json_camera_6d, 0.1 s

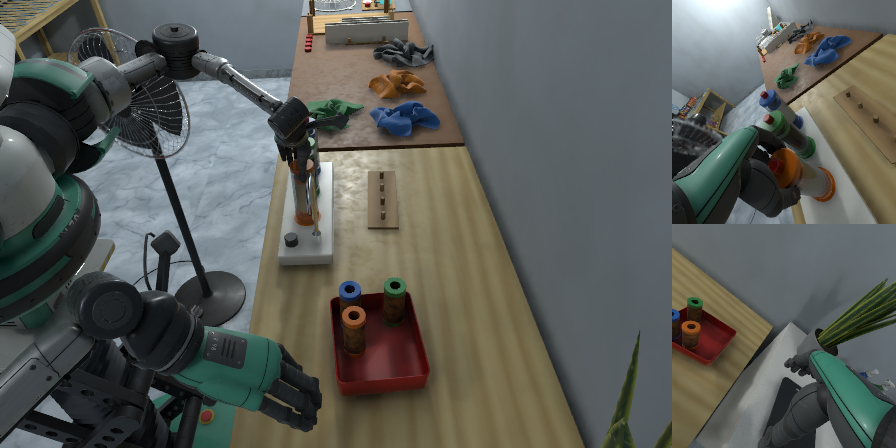R -88 201 538, 4 75 66, 100 -3 -3, 96, tips 15 -12 123, 21 106 124, 4 106 125, -13 107 122, -28 104 102. L -78 -128 1086, 3 74 67, 9 66 -74, 49, tips 15 -17 124, 22 -82 126, 4 -81 125, -12 -75 122, -27 -85 110. Base. Camera 806, -4 -75 -66
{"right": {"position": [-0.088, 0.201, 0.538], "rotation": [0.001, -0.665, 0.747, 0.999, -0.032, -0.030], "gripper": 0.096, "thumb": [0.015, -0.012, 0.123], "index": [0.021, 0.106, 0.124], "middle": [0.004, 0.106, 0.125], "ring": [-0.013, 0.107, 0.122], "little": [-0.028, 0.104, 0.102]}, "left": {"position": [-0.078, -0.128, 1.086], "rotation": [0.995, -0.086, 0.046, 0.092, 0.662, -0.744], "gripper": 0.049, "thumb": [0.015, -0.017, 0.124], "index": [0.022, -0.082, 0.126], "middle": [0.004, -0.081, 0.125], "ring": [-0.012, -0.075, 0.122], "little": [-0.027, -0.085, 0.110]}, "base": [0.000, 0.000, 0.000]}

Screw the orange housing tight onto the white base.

{"right": {"position": [-0.088, 0.200, 0.538], "rotation": [0.001, -0.664, 0.748, 0.999, -0.032, -0.030], "gripper": 0.096, "thumb": [0.015, -0.012, 0.123], "index": [0.021, 0.106, 0.124], "middle": [0.004, 0.106, 0.125], "ring": [-0.013, 0.107, 0.122], "little": [-0.028, 0.104, 0.102]}, "left": {"position": [-0.078, -0.129, 1.088], "rotation": [0.924, 0.227, -0.306, -0.379, 0.627, -0.680], "gripper": 0.034, "thumb": [0.019, -0.051, 0.114], "index": [0.021, -0.060, 0.122], "middle": [0.004, -0.069, 0.123], "ring": [-0.012, -0.075, 0.122], "little": [-0.027, -0.088, 0.109]}, "base": [0.000, 0.000, 0.000]}
